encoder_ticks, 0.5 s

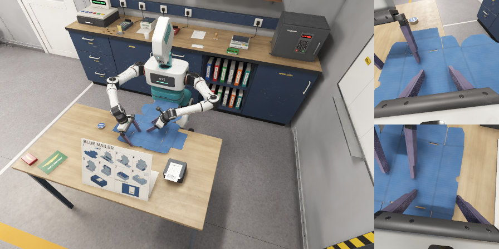R joints 97 15 -96 54 -66 80 -55, 593 -44 821, -2 33 -94, 100 4 -1, 128. L joints 96 43 -100 102 -58 48 -44, 461 16 820, 0 -69 -73, -100 0 0, 80. Torso joints 194. Base. Camera 1334 532 1952, -64 -17 -75, -29 96 3
3156,2216,957,2660,1296,2960,1424,128,3140,2534,912,3207,1386,2598,1548,80,194,0,0,2048

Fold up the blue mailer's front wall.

3177,2247,970,2725,1313,2954,1522,128,3135,2524,898,3203,1369,2591,1555,80,194,0,0,2048
